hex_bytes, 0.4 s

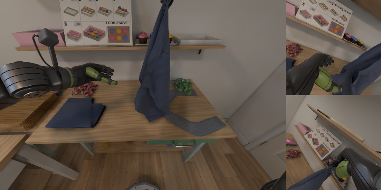R 75 -39 438, -28 86 42, -49 -51 71, 0, tips 15 40 125, 22 51 126, 5 51 126, -12 47 122, -28 49 109. L -124 192 344, 82 47 32, 36 0 -93, 78, tips 15 0 125, 21 -93 125, 4 -93 125, -13 -94 122, -28 -95 107. Base. Head -7 40. Camera 1406, 0 65 76, 100 0 0

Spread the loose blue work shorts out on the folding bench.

7C080F80280573196BFFF80080080080080080080080080080080080080080080084086C8309357A47822E2800800800800800800800800800800800800800800800800800800800800
